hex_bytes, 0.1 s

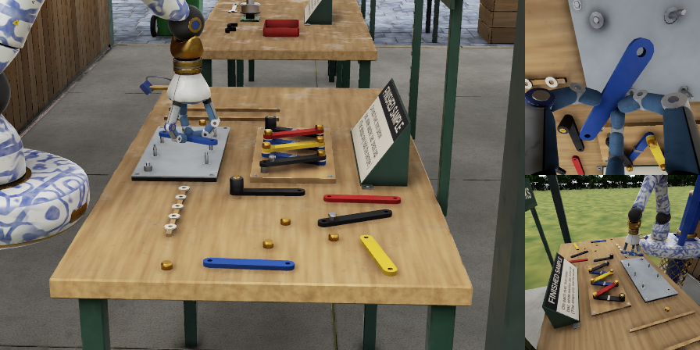R -154 557 1781, 1 100 -1, 58 0 81, 17, tips 0 -23 130, 9 11 129, -6 11 129. Base. Camera 1491, 0 34 94, 100 0 0

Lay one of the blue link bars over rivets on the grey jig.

8A387B81C8037FB789FAC800800800800800800800800800800800800
